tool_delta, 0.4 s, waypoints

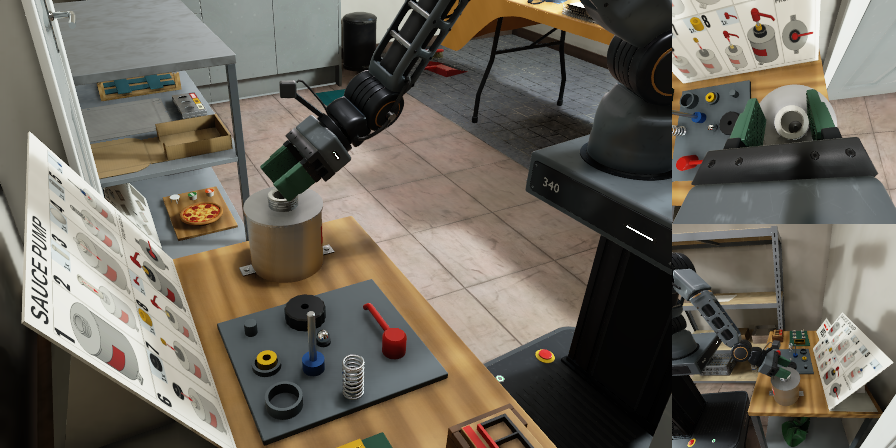R -93 419 792, -77 52 -35, -41 0 91, 52. Camera 577, -1 54 84, 100 2 0

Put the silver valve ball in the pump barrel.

R507457503521495482481
